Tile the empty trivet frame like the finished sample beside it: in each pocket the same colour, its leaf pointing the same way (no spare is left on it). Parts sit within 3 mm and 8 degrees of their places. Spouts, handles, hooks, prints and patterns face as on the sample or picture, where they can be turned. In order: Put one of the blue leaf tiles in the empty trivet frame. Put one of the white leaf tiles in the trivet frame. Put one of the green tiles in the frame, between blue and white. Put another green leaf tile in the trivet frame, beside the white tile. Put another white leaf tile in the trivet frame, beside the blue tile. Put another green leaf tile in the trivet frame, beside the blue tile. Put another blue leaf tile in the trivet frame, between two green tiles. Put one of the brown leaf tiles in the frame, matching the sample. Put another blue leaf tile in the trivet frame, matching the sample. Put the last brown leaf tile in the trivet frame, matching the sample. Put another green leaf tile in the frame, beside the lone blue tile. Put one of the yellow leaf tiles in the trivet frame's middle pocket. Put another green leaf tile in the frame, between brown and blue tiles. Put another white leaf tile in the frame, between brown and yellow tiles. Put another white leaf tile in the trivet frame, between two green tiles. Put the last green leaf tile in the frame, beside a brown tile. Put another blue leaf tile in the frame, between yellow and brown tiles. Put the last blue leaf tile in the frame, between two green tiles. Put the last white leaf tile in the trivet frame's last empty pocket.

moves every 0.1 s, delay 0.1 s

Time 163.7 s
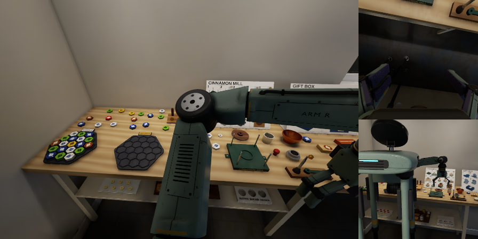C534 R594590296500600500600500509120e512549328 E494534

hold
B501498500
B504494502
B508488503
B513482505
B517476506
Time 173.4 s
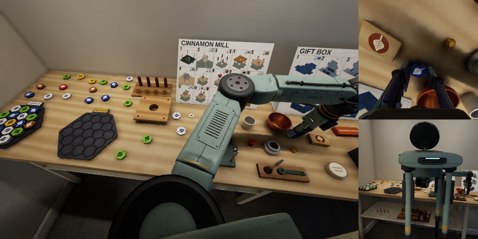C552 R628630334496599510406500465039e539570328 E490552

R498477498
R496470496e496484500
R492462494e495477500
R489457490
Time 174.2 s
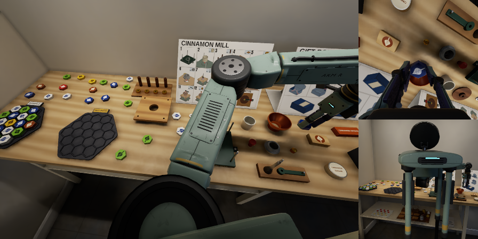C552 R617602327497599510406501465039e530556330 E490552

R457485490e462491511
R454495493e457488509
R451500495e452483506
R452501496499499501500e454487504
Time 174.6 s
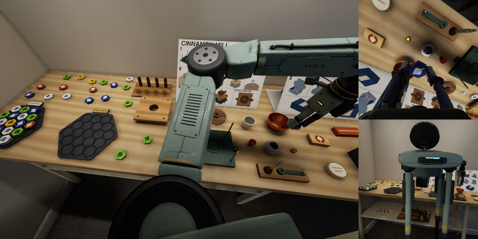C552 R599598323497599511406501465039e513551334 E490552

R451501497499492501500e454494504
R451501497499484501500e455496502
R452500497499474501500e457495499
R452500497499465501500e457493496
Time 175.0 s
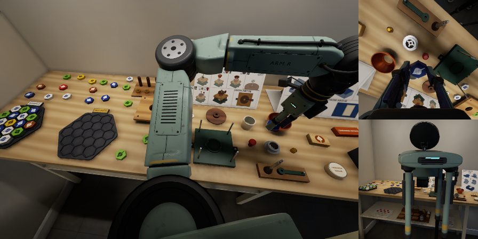C552 R579598322495599509415500447039e494548334 E490552

R452500498500459500500e456490492
R451501498500456500500e455492490
R451501498499455500500e455497489
R452500498499456501500
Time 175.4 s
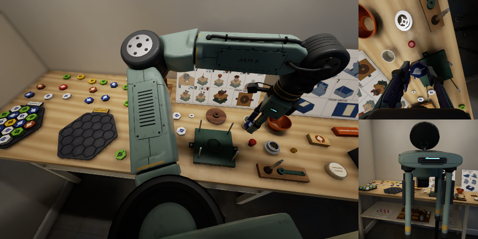C552 R560598321491599505459501409039e476545331 E490552

R451500498499455501500
R452500498500455500500
R452500499500455500500e450491471
R451500499499455500500e450489465
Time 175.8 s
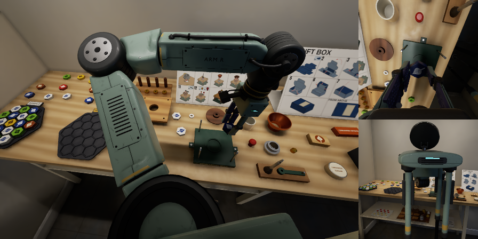C552 R539598320490600499522501402039e455543321 E490552

R452500498499456500500e452490461
R452500498499457501500e454500462
R451500498500456501500e455504458
R451500498500456500500e457502452
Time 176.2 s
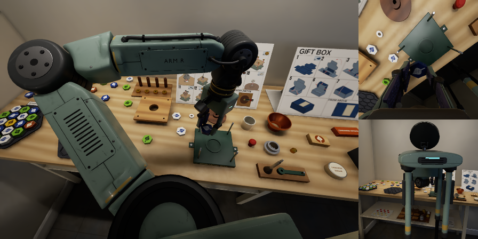C552 R519598320493599492575500434039e435542305 E490552

R452500498500456500500e462497447
R451499498499456501500e465496443
R451500499499456501500e468510448
R450500499500456501500e471516449
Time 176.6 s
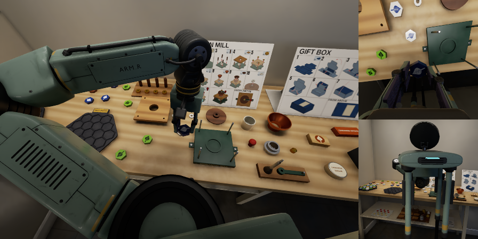C552 R499598319499599489599500490039e420543283 E490552

R451500499500456500500e477511446
R452500498500457501500e485499443
R451500499500456501500
R451500499500456501500
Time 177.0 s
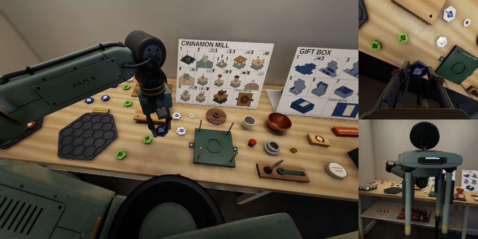C552 R479598318505599491586500550039e413545260 E490552

R451500500500456500500
R452499500500457501500e503492453
R452499500500457501500e503497459
R452499501500457501500e500508467
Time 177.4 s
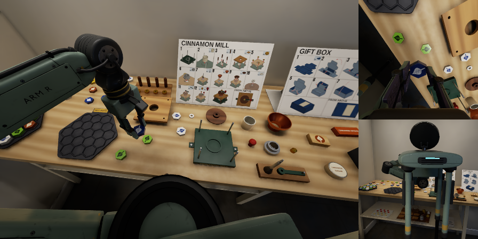C552 R459598318510599496540500591039e413544240 E490552

R452500501500456500500
R452501502500457501500
R452500502500461501500
R452500503500467501500
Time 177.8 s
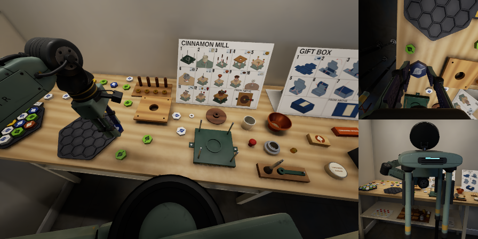C552 R440598319511599502482500598039e414545230 E490552

R451500504500476501500e504496490
R452500504500484501500e502498496
R453499505501492501500e499502501
R452500506e496506506
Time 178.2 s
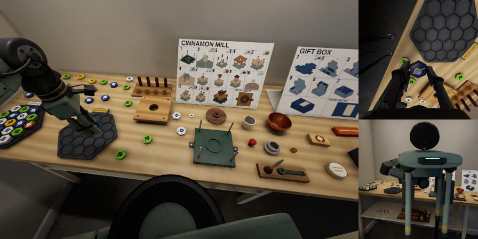C552 R422597320510599504458501591039e415544228 E490552

R453503507500500500500e494508510
R454507507e494509513
R457515507e493512513
R463525507e493516511
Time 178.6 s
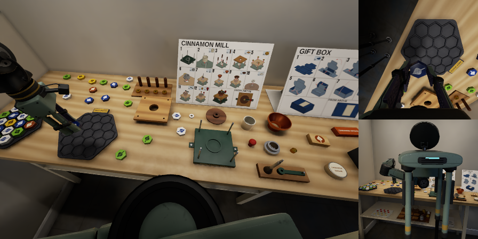C552 R401601323510599504456501590039e412549232 E490552

R470534506e493518509
R478540505
R487537504
R494530502
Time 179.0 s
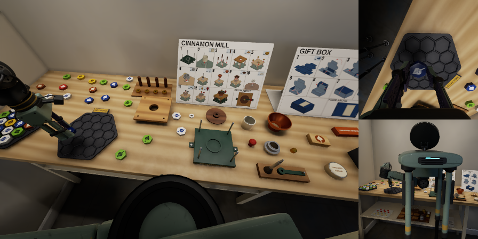C552 R391615325510599504457501590039e410557235 E490552

R498520501
R499512501
R500505501
hold
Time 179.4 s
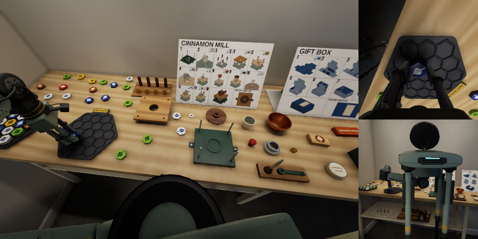C552 R390621325510599504457500590039e409561236 E490552

hold
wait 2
R501505499
R502509498
R502513498
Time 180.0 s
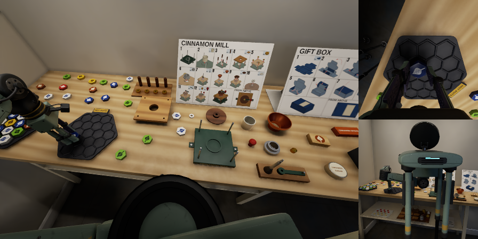C552 R390623325509599504457500590039e409562235 E490552

R500511499e500502498
R500509500
R500505500
R500502500
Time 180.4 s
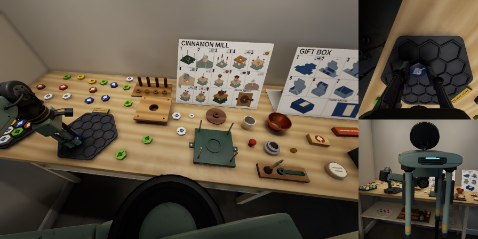C552 R391627325510599504457500590039e409563235 E490552

R500500500500500500511
R500500500
hold
hold
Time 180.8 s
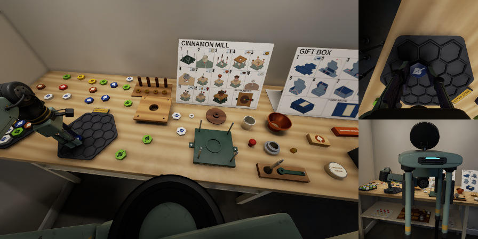C552 R391627325509599504457500590047e409563235 E490552

R500499500
R501496500
R503491500500501500500
R510486501500507500500
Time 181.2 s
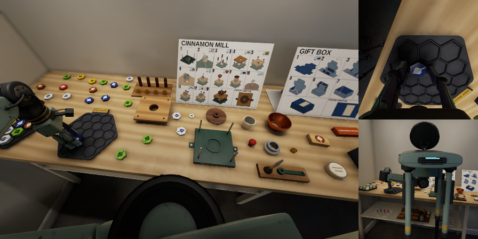C552 R391626325509599504457500590050e409562235 E490552

R518484502500515500500
R527485504500526501500e501492503
R533488505500534501500e500494507
R537492505500539501500e499498509
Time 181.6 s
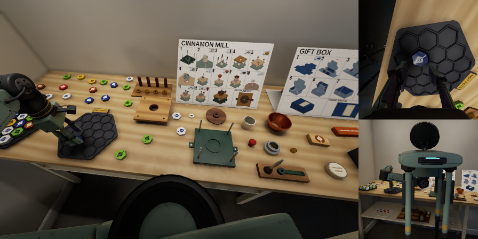C552 R399620326509600502483500598050e409559236 E490552

R538496505500541501500e499500508
R538499505500542501500e498503511
R540500505500543500500e498503513
R539500505500542500500e498504514
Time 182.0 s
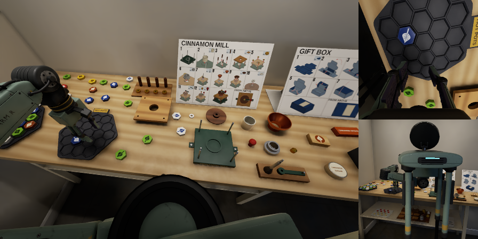C552 R415618328507600497540500592050e408560240 E490552

R539500504500543500500e499502515
R539500504500543500500
R539500505500542500500
R539500505501542500500e499504520
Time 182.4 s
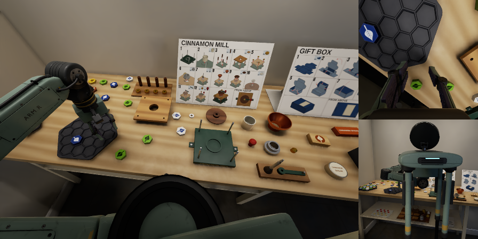C552 R431618330504600494585500552050e408561246 E490552

R539500505501543500500e499503519
R539500504501542500500e500503521
R539500504501542500500e501505524
R538500504501542499500e501506523
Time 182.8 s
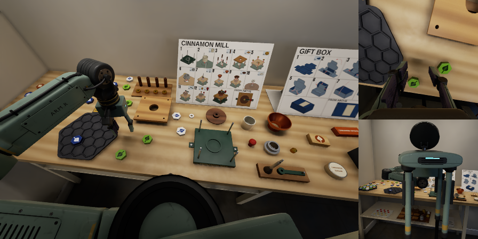C552 R447618331499600494600501495050e408563255 E490552

R539500505501543499500e502506526
R539500505501543499500e503507528
R538500504500542499500e504506529
R539501504500543499500e505506530
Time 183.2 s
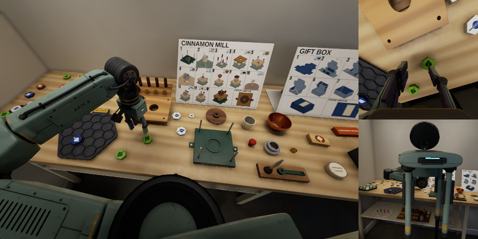C552 R463618333497600497579500439050e409565266 E490552

R539500504501543499500e507504530
R539500504501542499500
R538500504500542499500
R538501504500542498500
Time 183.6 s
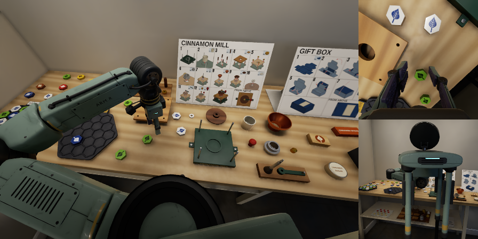C552 R477618335497600499536501407050e411566276 E490552

R538502504500542498500e513505532
R538504504500542499500
R536506505500542499500
R530509504499538499500
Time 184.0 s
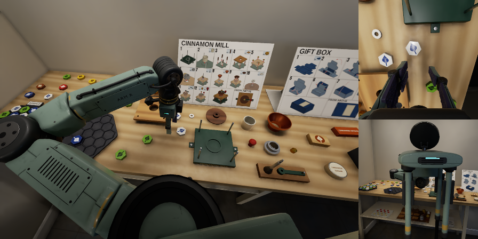C552 R495619337498600501470500405050e419570294 E490552

R522510503499532499500
R514508501500524499500e507506511
R507507500500516499500
R502504500500507499500
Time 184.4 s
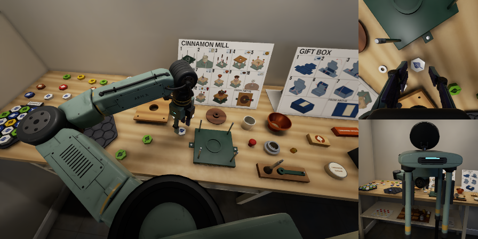C552 R503623338500600500434500425050e422573299 E490552

hold
R500500501500500500500
R499499500
R499501500
R498507500
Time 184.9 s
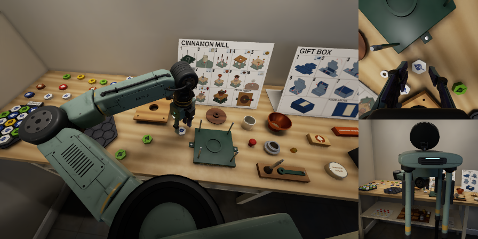C552 R503623338500600500431500428050e422574299 E490552

R497513501500499500500
R497514500
R499512500
R500509500
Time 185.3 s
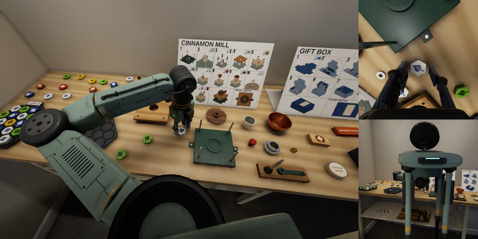C552 R502628338500600500432500427050e421577299 E490552

R500505500500500500480
R500502500
hold
hold
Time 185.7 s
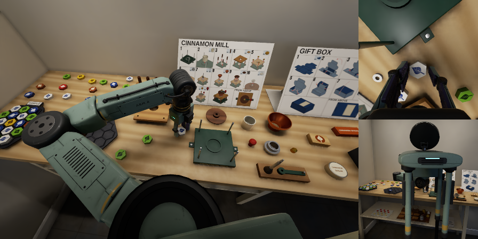C552 R502630338500600500432500427044e421578299 E490552

hold
hold
R500499500
R499495500
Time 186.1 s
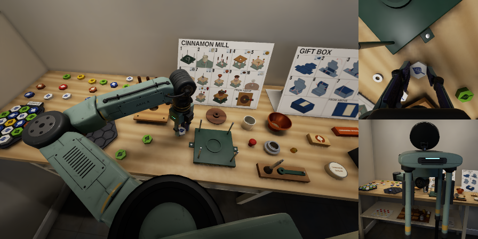C552 R502630338500600500432500427039e421577299 E490552

R498489499500499500500
R493482498500493500500
R486477496500485500500e492485487
R476476494500475500500e486484476
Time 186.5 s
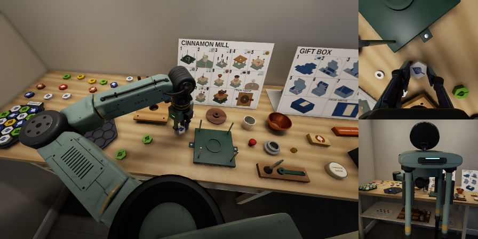C552 R500625337500600500436500423039e420574296 E490552

R467478492500467500500e483485467
R462485490500462500500e481491460
R460492489500461500500e483494458
R457497489500459500500e485495455
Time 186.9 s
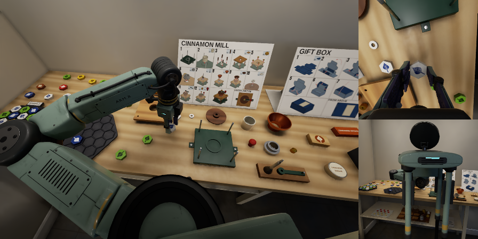C552 R489618334500600500471501404039e414570285 E490552

R457499489499459500500e487495455
R457500489499459500500e490496456
R458500489500459501500e492497457
R458500489500459501500e495496459
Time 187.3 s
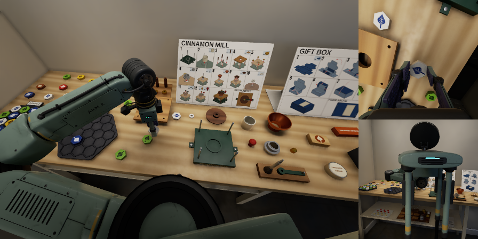C552 R469617329501600500535500406039e408569262 E490552

R458500489500460500500e498496461
R457499489500459500500e499496461
R457500489500460501500e500497463
R457500489500460501500e502496466
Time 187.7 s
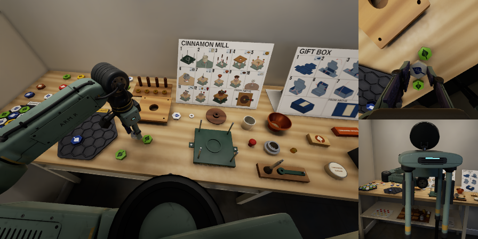C552 R452617325500600500581500442039e407568245 E490552

R458500490500460500500e503496469
R459499490500459500500e504494472
R458499489500459500500e505494474
R458500489500459500500e505496477
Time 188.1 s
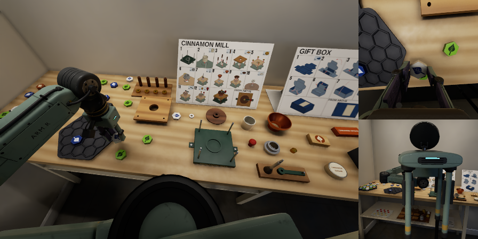C552 R435617321500600500600500495039e408566233 E490552

R457501489500459501500e505495479
R457503489500459501500
R459505489500460501500
R466508491500464500500
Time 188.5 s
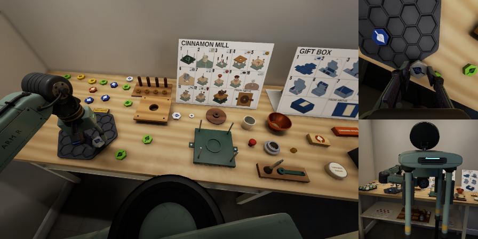C552 R417617316500600500586500551039e410565225 E490552

R475509494500470500500e502499493
R486509497500477500500
R493507499500485501500
R498505499500493501500
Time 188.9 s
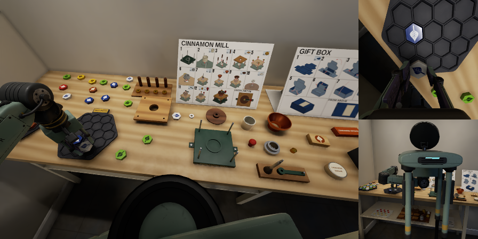C552 R408621314500600500560500580039e411566223 E490552

hold
hold
hold
hold
R501504500
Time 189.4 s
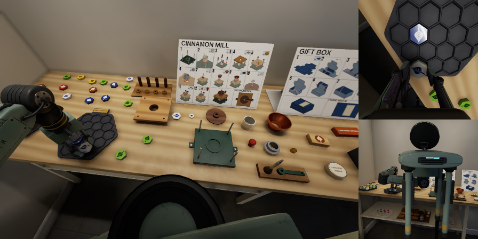C552 R408622314500600500556500583039e411566223 E490552

R502509500
R501512500
R500512500
R500508500
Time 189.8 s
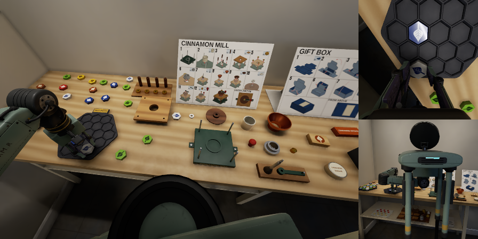C552 R408626314500600500557500582039e411568223 E490552

R500505500
hold
R500501500500500500511
hold
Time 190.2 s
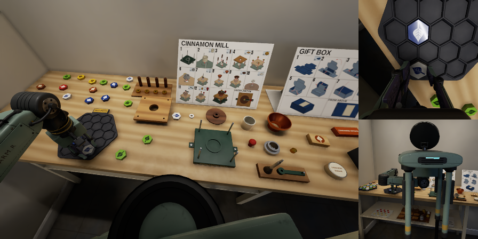C552 R408627314500600500557500582039e410569223 E490552

hold
hold
hold
hold
hold
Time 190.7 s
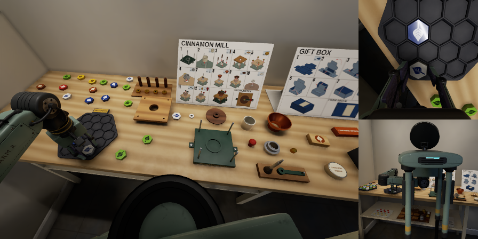C552 R408628314500600500557500582050e410569223 E490552

hold
R500499500
R502495500
R506490499500501500500
R516487498500505500500e502490497
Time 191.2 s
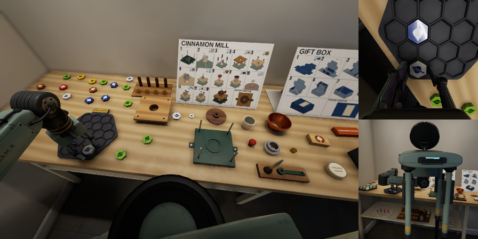C552 R409625313499600500557500582050e411568223 E490552

R525487496500510499500
R536489495500516499500
R543492495500522500500
R546498495500525500500
